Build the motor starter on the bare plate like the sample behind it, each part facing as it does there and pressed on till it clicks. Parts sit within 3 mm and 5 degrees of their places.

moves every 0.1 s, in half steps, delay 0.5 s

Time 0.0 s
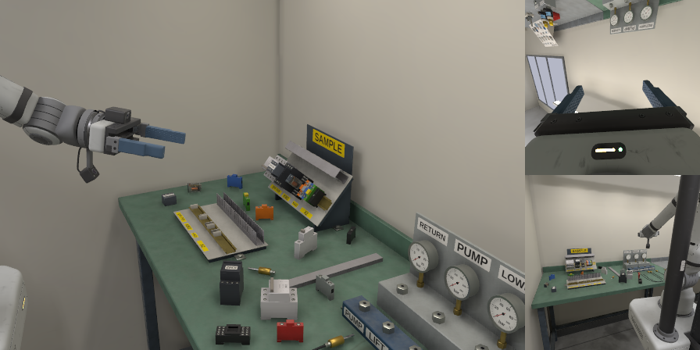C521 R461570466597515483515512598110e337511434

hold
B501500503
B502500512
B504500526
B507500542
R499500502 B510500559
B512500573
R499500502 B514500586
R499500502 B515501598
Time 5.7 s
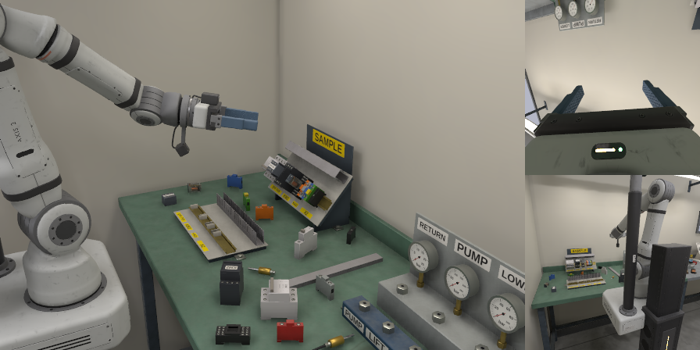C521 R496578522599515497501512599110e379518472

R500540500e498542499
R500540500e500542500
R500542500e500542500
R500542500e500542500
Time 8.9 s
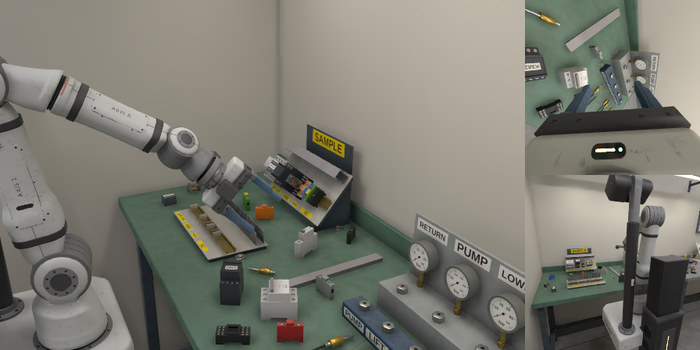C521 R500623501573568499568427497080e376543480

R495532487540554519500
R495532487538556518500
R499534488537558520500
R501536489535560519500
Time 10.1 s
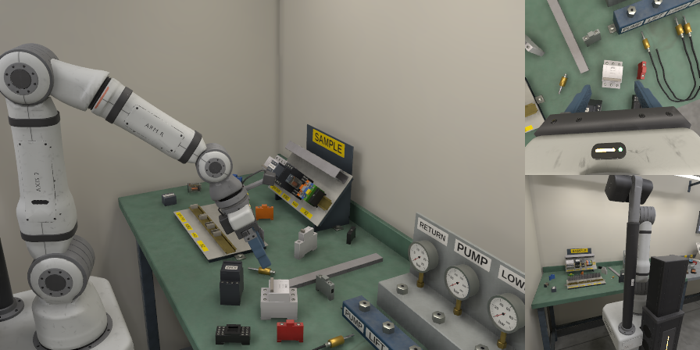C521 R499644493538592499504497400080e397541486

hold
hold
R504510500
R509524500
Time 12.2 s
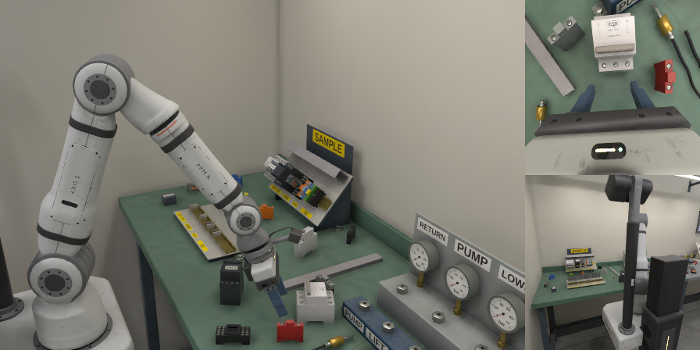C521 R509672492536593499497500400057e427547488

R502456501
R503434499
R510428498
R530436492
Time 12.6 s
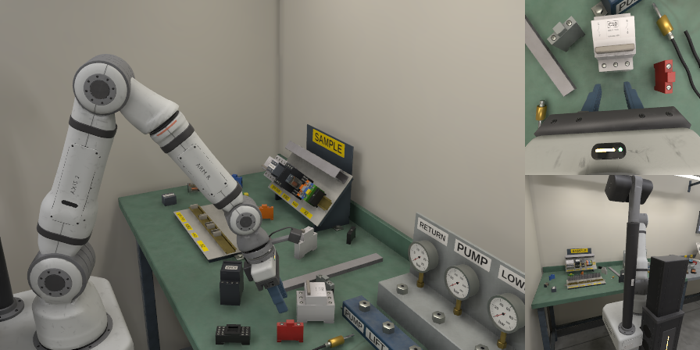C521 R509672492536593499497500400041e427547488

R547454489498500499500
R552474489
R544486492
R527494495
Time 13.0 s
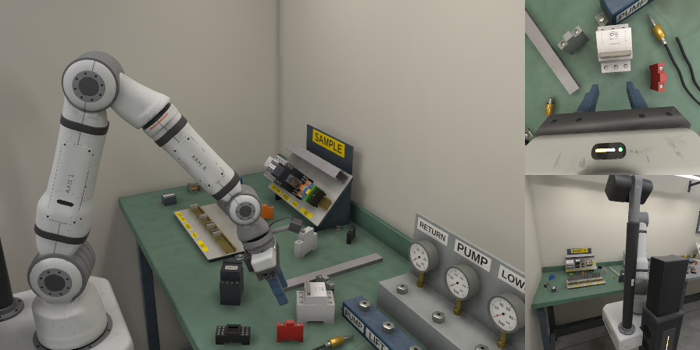C521 R510662492536593499497500400060e419544487

R512498497
R503500499
R501500498
hold
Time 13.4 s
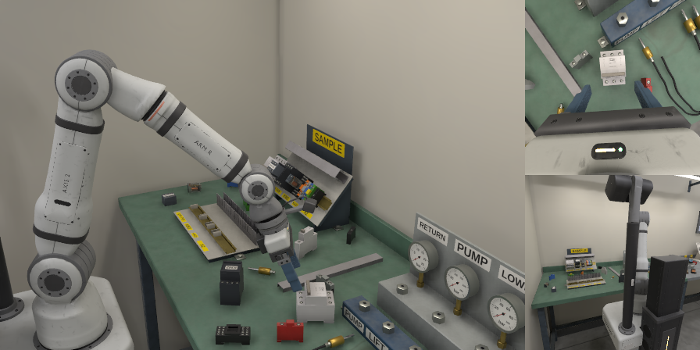C521 R519653490536593499498499400080e422545487

hold
R504512500
R509526500502500501500
R516542499
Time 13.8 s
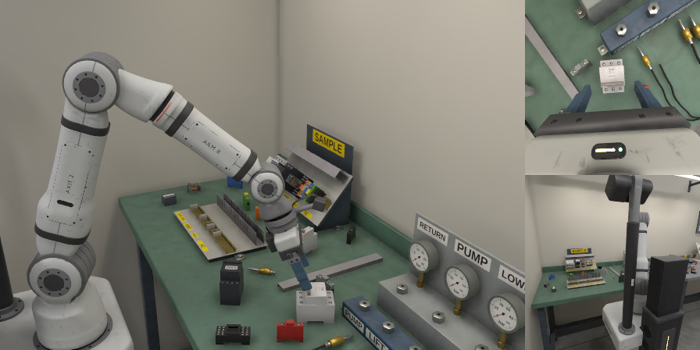C521 R521653490536593499497499400080e423545487

R521548499
R521554499
R520554500
R518544500
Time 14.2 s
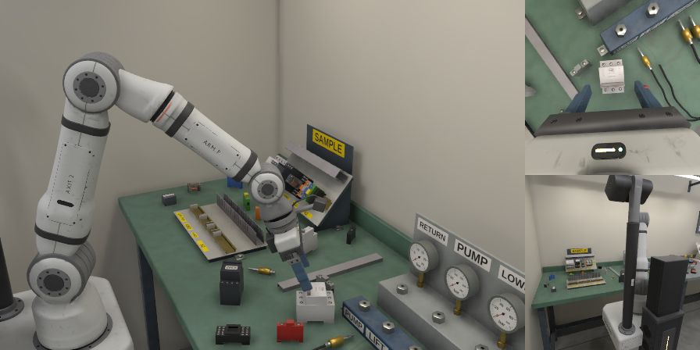C521 R522655490536593499497499400080e425546487

R513532500501500498461
R507518499
R502510501
R502504501
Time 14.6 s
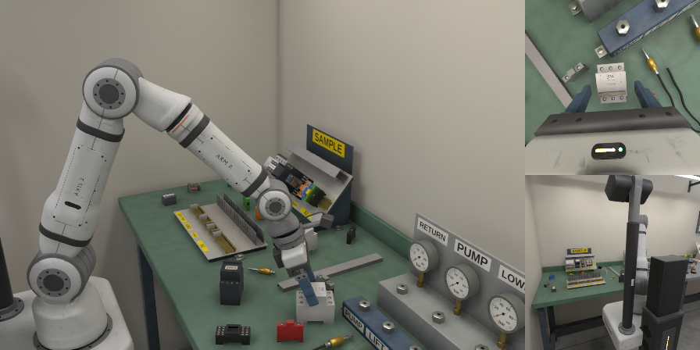C521 R526665489535593499497500400080e435550487

hold
hold
R500480500
R500456500
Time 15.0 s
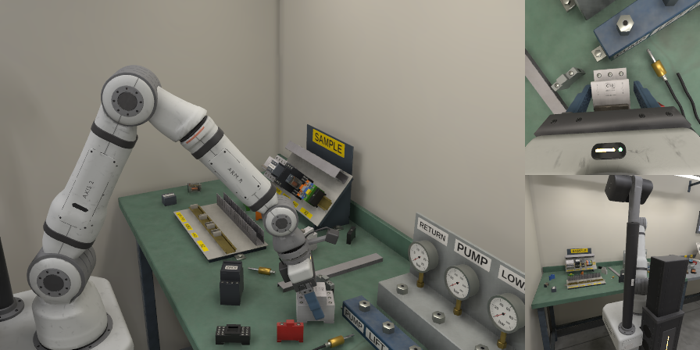C521 R528671489536593500497501400067e440552487

R496422503
R490400511
R473406543500496500500
R453432575500494500500
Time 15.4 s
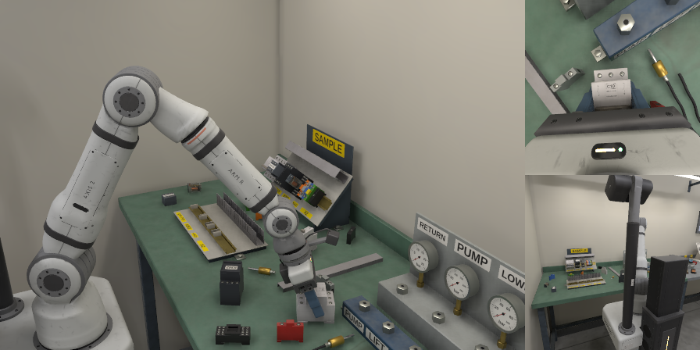C521 R528672489536593499497500400053e439552487

R439458597502492501500
R435470604504490502500
R434478606506488501500
R434482608508486502500
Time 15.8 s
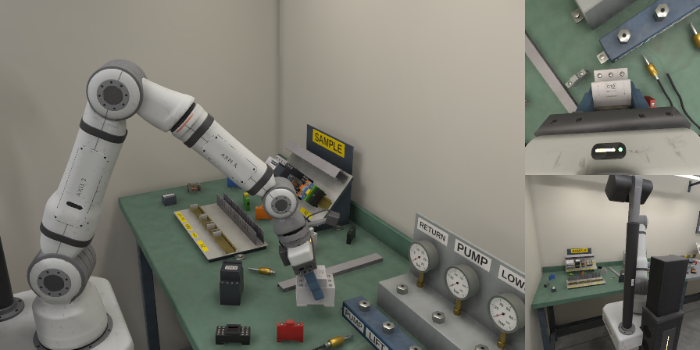C521 R528655491536593500498501400053e427547488

R431486609511486501500
R433488610511484501500
R432492612513484502500
R432492612512484503500
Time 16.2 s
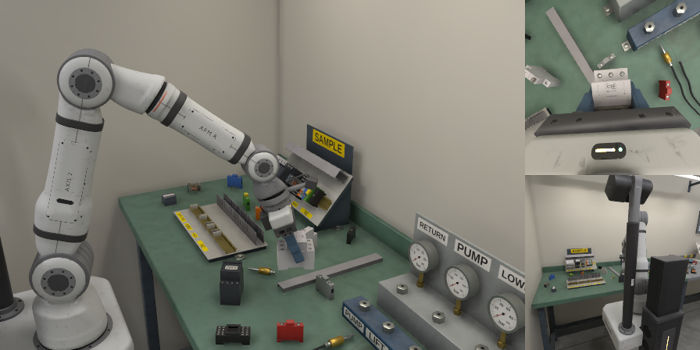C521 R515647511536593503504502400053e415543491

R430494611512484503500
R431498609509484504500
R431500609506484505500
R431502609502484505500
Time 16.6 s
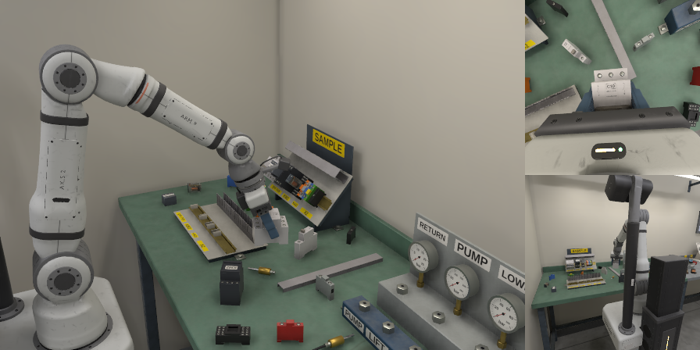C521 R501644534535593512514508401053e407542492

R431504609498484504500
R432506607496486505500
R432510607493488506500
R431512604489488504500
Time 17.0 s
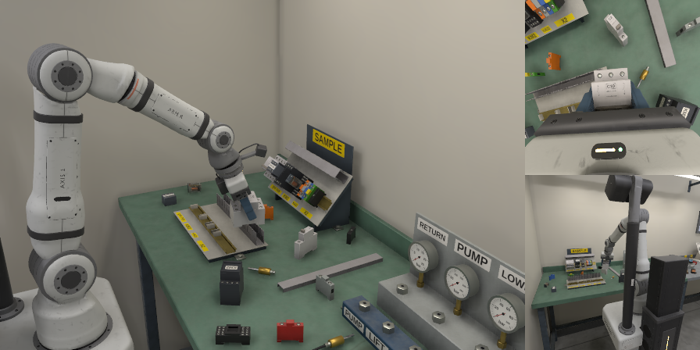C521 R487643557531593522524515404053e405542494

R432518603488488503500
R434522602486490502500
R438528599486492502500
R441534592488492501500
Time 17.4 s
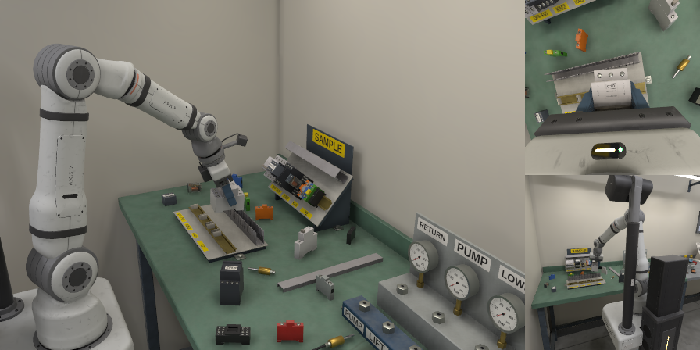C521 R473644579526594523534513407053e407544503

R450538574493494501500
R463540555497494501500
R477536534
R491528515
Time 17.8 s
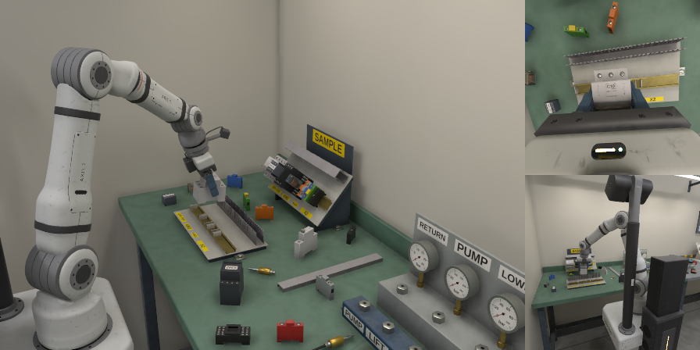C521 R459648600523596515540504409053e410549520

R496516503
R500506500
R500500500
hold
